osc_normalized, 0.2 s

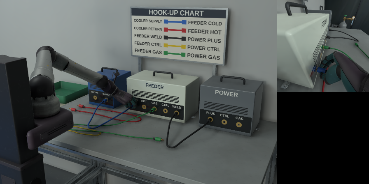R 690 -56 881, 56 -6 -83, -9 -100 1, 11, tips 9 34 123, 22 60 125, 3 61 125, -10 43 56, -22 41 51. Base. Camera -831 -997 1547, 82 48 -31, 50 -86 -2

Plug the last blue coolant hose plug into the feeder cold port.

[0.007, -0.002, 0.004, 0.002, 0.003, 0.012, 1.00, 0.000, 0.000, 0.000, 0.000, 0.000, 0.000, 0.000, 0.000, 0.000, 0.000, 0.000, 0.000, 0.000, 0.000, 0.000, 0.000, 0.000, 0.000]
